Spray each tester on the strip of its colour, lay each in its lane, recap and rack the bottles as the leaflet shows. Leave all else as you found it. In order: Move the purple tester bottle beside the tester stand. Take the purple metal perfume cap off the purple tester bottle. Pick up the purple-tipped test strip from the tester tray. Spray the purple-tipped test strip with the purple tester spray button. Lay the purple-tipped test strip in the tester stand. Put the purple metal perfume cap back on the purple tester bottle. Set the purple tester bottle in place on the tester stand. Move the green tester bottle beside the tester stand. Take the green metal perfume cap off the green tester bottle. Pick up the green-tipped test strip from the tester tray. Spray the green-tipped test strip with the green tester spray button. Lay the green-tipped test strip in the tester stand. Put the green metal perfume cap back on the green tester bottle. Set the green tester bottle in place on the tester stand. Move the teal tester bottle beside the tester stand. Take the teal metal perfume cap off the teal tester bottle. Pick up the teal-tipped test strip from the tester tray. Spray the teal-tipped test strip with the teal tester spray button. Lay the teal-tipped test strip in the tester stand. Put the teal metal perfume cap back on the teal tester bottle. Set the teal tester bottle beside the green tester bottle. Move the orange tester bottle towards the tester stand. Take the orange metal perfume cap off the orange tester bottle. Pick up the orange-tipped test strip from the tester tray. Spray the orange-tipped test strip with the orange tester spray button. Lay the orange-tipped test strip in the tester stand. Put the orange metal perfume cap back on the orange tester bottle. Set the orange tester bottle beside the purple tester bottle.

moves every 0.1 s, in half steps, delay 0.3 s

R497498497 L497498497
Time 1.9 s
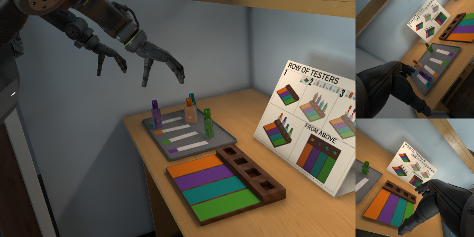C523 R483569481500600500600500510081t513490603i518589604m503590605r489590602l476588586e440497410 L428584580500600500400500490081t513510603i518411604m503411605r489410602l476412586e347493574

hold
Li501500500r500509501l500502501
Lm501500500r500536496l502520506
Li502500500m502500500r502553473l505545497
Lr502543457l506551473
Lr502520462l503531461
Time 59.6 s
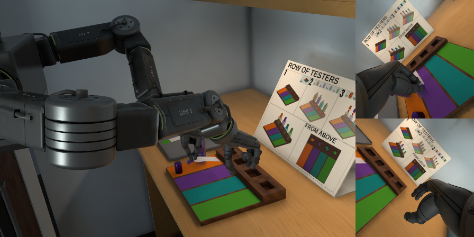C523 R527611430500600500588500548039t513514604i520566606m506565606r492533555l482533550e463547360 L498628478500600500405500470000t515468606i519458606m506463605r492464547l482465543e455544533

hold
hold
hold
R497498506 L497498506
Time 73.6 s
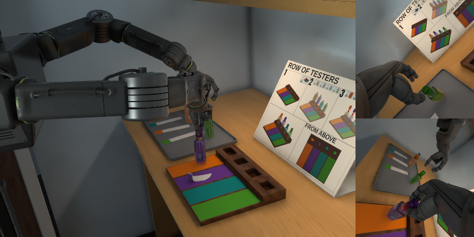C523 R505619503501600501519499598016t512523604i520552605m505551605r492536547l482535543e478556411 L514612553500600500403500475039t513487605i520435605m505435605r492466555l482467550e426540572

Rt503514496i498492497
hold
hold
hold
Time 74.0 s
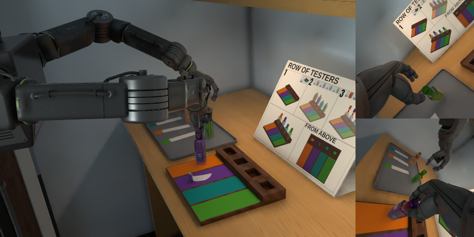C523 R505620503501600501519498598016t513523604i520552605m505551605r492536547l482535543e478556412 L514613553500600500403500475039t513487605i520435605m505435605r492466555l482467550e426540572

Rt500507498i500496499m500497499
R499500499t499500500i501500500m500501500
Rt500499500i500501500
R497496497t500499500i499502500m500502500
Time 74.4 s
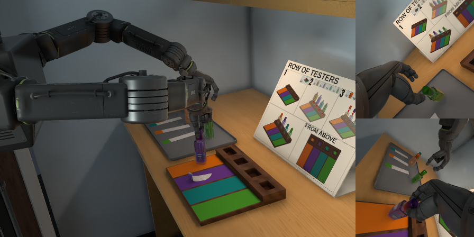C523 R505621503501600501519498598016t514523604i519551605m505551605r492536547l482535543e478556412 L515613553500600500403500475039t513487605i520435605m505435605r492466555l482467550e426540572

R496486496t500499500i499503500m500502500e501490499
R497474494t500498500i500503500m500503500e503482500
R497464497t500494500i500508500m500509500r500500502l500500502
R498460504t500496500r500499503l500499502
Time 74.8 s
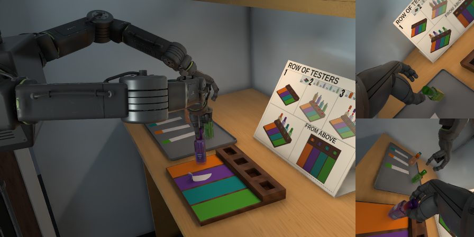C523 R505620503501600501519499598020t513520604i519553605m505552605r492536547l482535543e478556411 L515613553500600500403500475039t513487605i520435605m505435605r492466555l482467550e426540572

R501468516i500505500r500498506l500498505
R503478527r500500504l500499503
R505496528t499500500r500500503
R502510523r500500502l500500501
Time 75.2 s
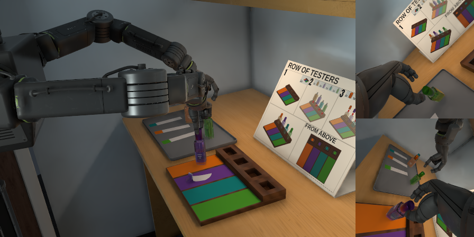C523 R505615503501600501519498598032t513516604i519561605m505561605r492535549l482534544e478552412 L515613553500600500403500475039t513487605i520435605m505435605r492466555l482467550e426540572

R500528511l500500501
R499534501r500499502l501499503
R497532497t500501500
hold
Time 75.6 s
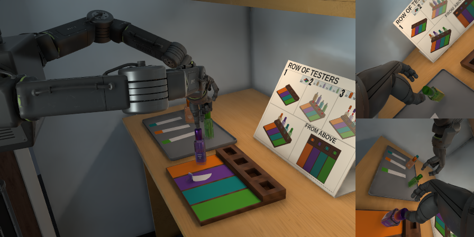C523 R506615508501600501519499598033t512516604i519562605m505562605r492534553l482533547e478554416 L515613553500600500403500475039t513487605i520435605m505435605r492466555l482467550e426540572

Rt501501501
R501526499
R501510499t502501502
R500494494t503501502
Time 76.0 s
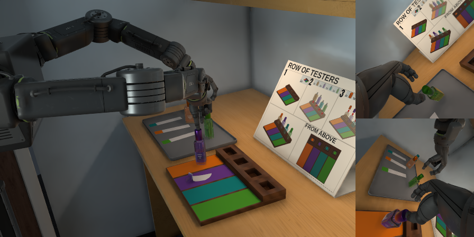C523 R505615508501600500519499598033t511516603i519562605m505562605r492534555l482532550e477555418 L514612552500600500403500475039t513487605i520435605m505435605r492466555l482467550e427540572

R498486483
R494484470e506480468
R490494466e504488466
R489510467t499500499
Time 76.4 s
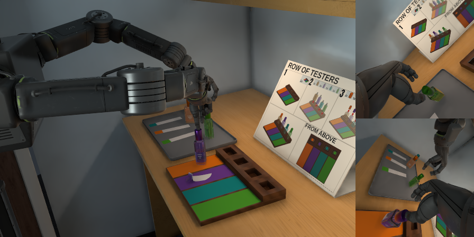C523 R506615508501600500519500598033t513516605i519562605m505562605r492534555l482532550e478554416 L515613553500600500403500475039t513487605i520435605m505435605r492466555l482467550e426540572

R492528477
R495538488t499505499i500498500m500497500
R499534496i500496500m500495500
R499524499i500496500
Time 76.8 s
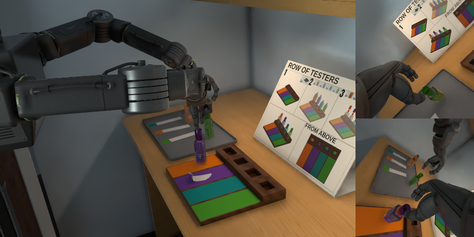C523 R505615503501600501519498598032t514517605i519562605m505562605r492534555l482532550e478553411 L514612553500600500403500475039t513487605i520435605m505435605r492466555l482467550e426540572

Rt500504500i500496500m500495500
Ri500496500m500495500
R497500497t500503500i500496500m500495500
Rt500501500i500495500m500495500
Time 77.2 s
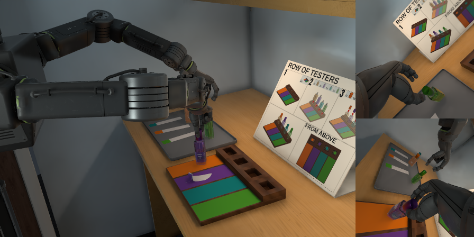C523 R505621503501600501519499598024t513521604i519558605m505557605r492534555l482532550e478556411 L515613553500600500403500475039t513487605i520435605m505435605r492466555l482467550e426540572

Rt499500500i501500500m500499500
R497498497t500506498i500498499m500498499l500501499
R497492497t501513497i499496499m500497498r500500498l500500498
R497486497t501516495i499493498m500494497
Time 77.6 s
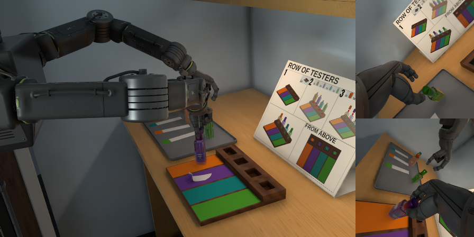C523 R505621503501600501519499598018t513522605i520554606m505552606r492534555l482532550e478556411 L515613553500600500403500475039t513487605i520435605m505435605r492466555l482467550e426540572

R497472497t501514496r500500497l501500498
R497464497t501514496i499492497m500492497l501500498
R497464497r500500498
R499472499r500500498l500500498
